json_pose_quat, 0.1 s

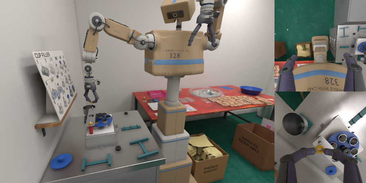R 41 -631 1062, 0 0 -100, 72 70 0, 18, tips 0 -19 130, 0 15 131. L 283 -16 1440, 0 0 -100, 0 -100 0, 126, tips 0 75 146, 0 -74 147. Base. Camera 941 -549 1409, -92 24 -30, 25 97 0
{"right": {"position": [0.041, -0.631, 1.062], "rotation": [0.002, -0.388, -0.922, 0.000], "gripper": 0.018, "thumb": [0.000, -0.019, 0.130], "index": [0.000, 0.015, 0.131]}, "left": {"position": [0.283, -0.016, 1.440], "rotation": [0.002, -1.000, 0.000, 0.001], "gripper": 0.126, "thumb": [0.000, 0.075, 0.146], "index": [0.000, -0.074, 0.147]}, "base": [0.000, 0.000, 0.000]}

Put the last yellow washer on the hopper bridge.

{"right": {"position": [0.040, -0.631, 1.058], "gripper": 0.003, "thumb": [0.000, -0.016, 0.129], "index": [0.000, 0.010, 0.128]}}
